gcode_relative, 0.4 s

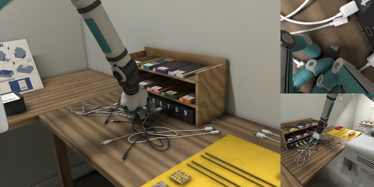R 634 101 2, 34 30 -89, 29 -93 -21, 23, tips 0 -30 133, -21 6 91, 10 11 131, 14 0 116, 11 -10 115. Base. Camera 159 -779 459, 45 82 -34, 86 -50 -7

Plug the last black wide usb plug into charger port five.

G91 G1 X0.7 Y0.5 Z-5.2 A0.0 B0.0 C0.0 S19.2
